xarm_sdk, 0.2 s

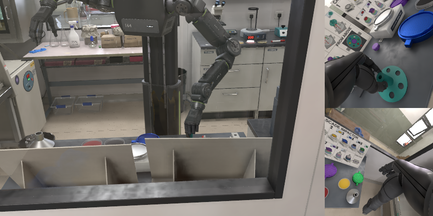R 530 -203 464, 0 0 -100, 100 0 0, 81, tips 13 -10 103, 18 89 104, 3 90 105, -11 90 102, -24 88 86. L 344 327 27, 0 0 -100, -100 9 0, 12, tips 13 -21 104, 13 -54 106, 5 -36 62, -8 -34 56, -18 -33 50. Base. Camera 1489 696 718, -83 -36 -42, -39 92 -3
right.set_servo_cartesian([530.4, -202.7, 464.4, -179.9, 0.0, 89.9])
right.set_gripper_position(850)
right.move_thumb(12.5, -10.4, 103.3)
right.move_index(17.8, 89.0, 104.3)
right.move_middle(3.3, 89.6, 105.3)
right.move_ring(-10.6, 89.9, 102.2)
right.move_little(-23.7, 87.8, 85.8)
left.set_servo_cartesian([344.4, 326.6, 26.9, 179.7, 0.1, -95.2])
left.set_gripper_position(125)
left.move_thumb(12.7, -21.0, 104.4)
left.move_index(12.6, -54.4, 105.7)
left.move_middle(5.4, -36.4, 62.1)
left.move_ring(-7.9, -34.1, 55.7)
left.move_little(-17.6, -32.8, 49.8)
base.move(0.0, 0.0, 0.0)

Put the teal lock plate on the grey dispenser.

right.set_servo_cartesian([530.7, -202.7, 464.3, -179.9, 0.0, 89.9])
left.set_servo_cartesian([344.3, 326.9, 31.3, 179.8, 0.0, -95.2])
left.set_gripper_position(0)
left.move_thumb(12.7, -23.8, 104.3)
left.move_index(13.6, -49.9, 105.6)
left.move_middle(5.4, -36.6, 61.8)
left.move_ring(-7.9, -34.2, 55.8)
left.move_little(-17.4, -32.4, 49.4)
